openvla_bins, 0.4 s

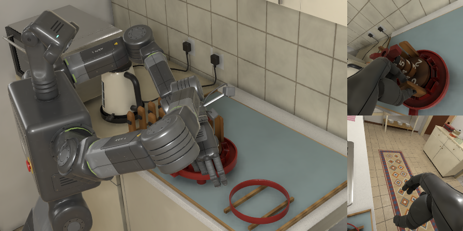R 117 144 1461, 34 79 51, 1 54 -84, 59, tips 15 10 125, 23 84 125, 6 83 126, -10 40 66, -22 39 59. L 65 78 1789, 6 83 56, -31 55 -77, 1, tips 16 -35 124, 17 -57 126, 7 -45 63, -11 -43 56, -22 -42 51. Base. Camera 1186, -7 -84 -53

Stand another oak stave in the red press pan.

128 128 128 128 128 128 155 128 128 128 128 128 128 128 128 128 128 128 128 128 128 128 128 128 128 128 128 128 11 126 139 131 127 116 132 128 128 128 128 128 128 128 128 128 128 128 128
